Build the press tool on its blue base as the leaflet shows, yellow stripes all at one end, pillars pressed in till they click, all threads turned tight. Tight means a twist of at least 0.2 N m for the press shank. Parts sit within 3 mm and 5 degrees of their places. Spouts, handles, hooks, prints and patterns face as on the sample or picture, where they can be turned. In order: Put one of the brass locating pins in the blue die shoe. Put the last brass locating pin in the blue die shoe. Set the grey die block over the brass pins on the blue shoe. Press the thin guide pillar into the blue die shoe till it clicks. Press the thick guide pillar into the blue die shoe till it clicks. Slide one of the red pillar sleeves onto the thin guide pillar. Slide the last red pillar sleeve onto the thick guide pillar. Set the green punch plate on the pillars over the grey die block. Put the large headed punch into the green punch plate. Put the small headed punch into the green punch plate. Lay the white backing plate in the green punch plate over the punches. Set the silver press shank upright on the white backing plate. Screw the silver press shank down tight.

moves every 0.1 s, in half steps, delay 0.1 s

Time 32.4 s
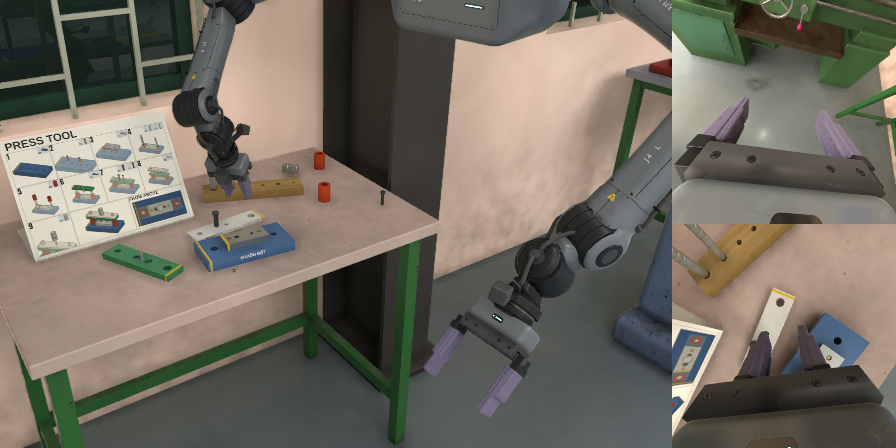C529 R442686631511589545597499477039e441573650 L544667433440567456440500580094e633561468

R482482567513432501500
R482482567513434504500
R482482565510434504500
R482482565510434504500
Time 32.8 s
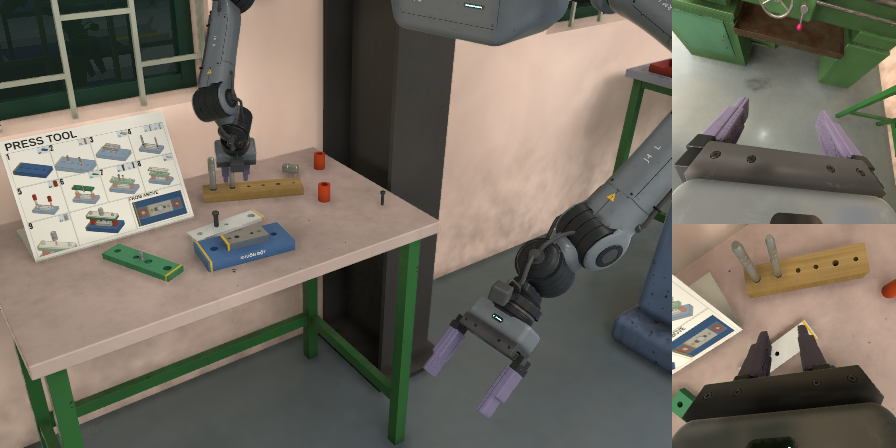C529 R438682648481583552594500535039e442567660 L544667433440567456440500580094e633561468

R480484563510434507500
R485486552507446507500
R490488540504460504500
R490490529502468504500
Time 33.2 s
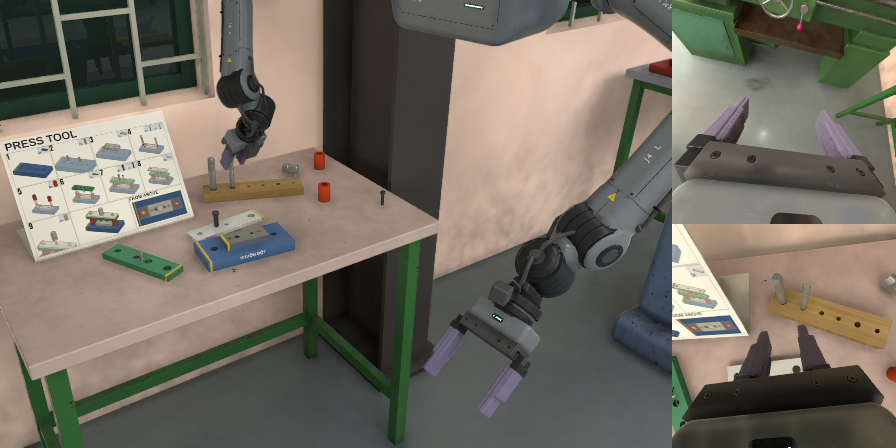C529 R434678660456579543570500572039e446559673 L544667433440567456440500580094e633561468

R491492527502468504500
R491494527502468504500
R493492526502470504500
R491492524502472504500
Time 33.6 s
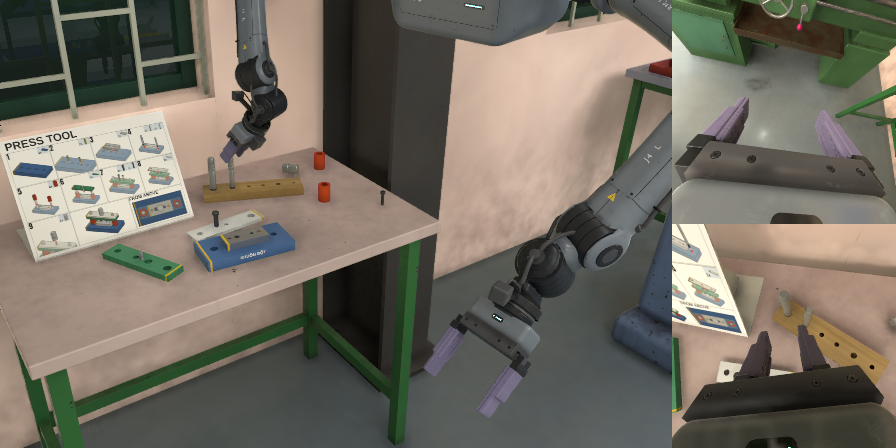C529 R432677667445576533551500586039e451551683 L544667433440567456440500580094e633561468

R491492524502472504500
R491492524500470506500
R489492533500462508500
R484494545500452508500e512512508
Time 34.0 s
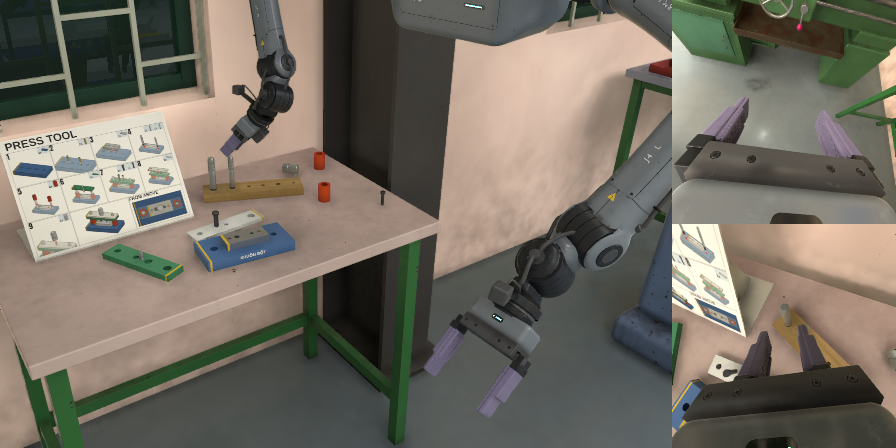C529 R431675672437574523534500594039e453550685 L544667433440567456440500580094e633561468

R483502542500452508500e510522507
R490520529500462508500e507540498
R496530510499480504500
R501518501499494501500
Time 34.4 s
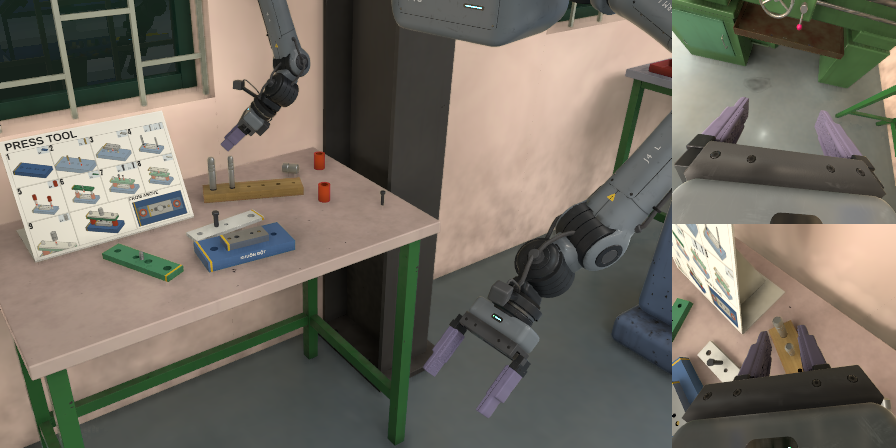C529 R428677681429570501502500600039e455557686 L544667433441567456440500580094e633561468

R499504501
hold
hold
R499516499
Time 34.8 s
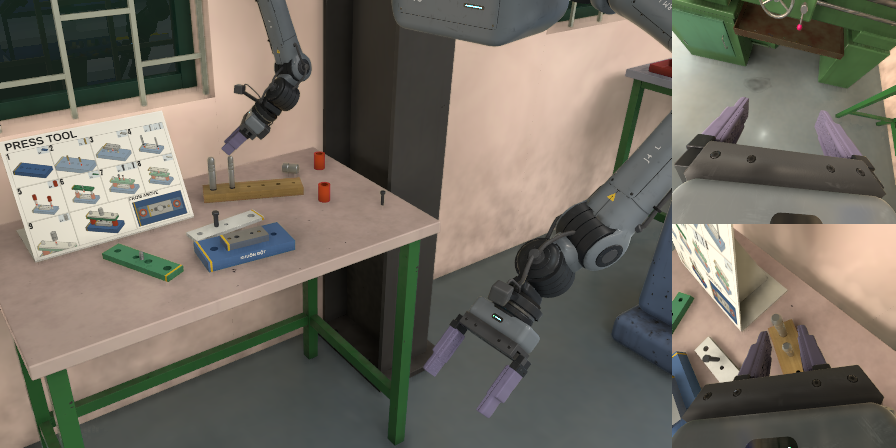C529 R428678681428570500501500600039e455557686 L544667433441567456440500580094e633561468

R497532497
R499542499
R500544500
R500540500
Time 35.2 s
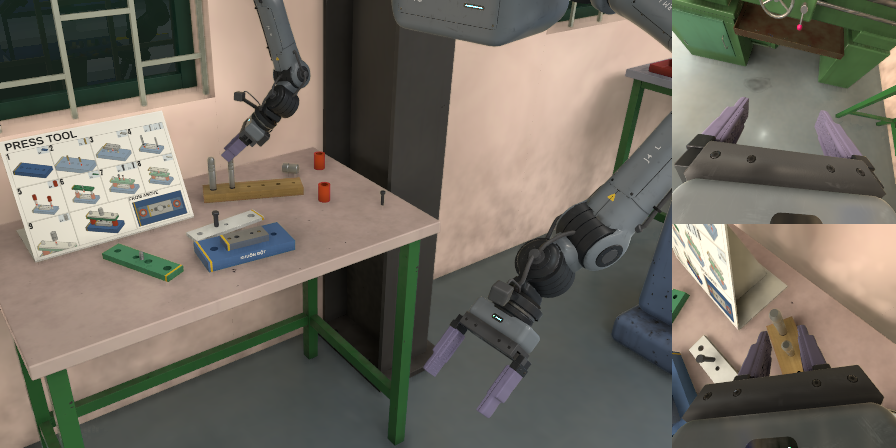C529 R428686681428570500501500600039e455565683 L544667433441567456440500580094e633561468

R501534499
R500522500
R500512500
hold
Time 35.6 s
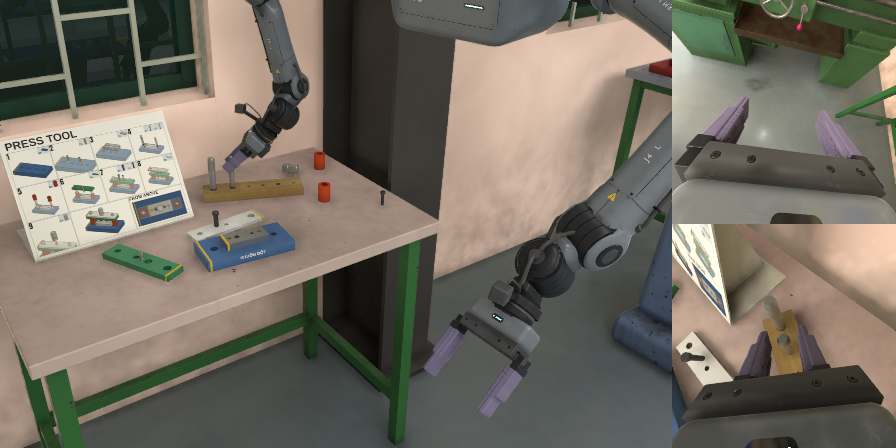C529 R428692681428570500501500600039e456570681 L544667433441567456440500580094e633561468

R501502501
R501500501501500499467
R500500500
hold
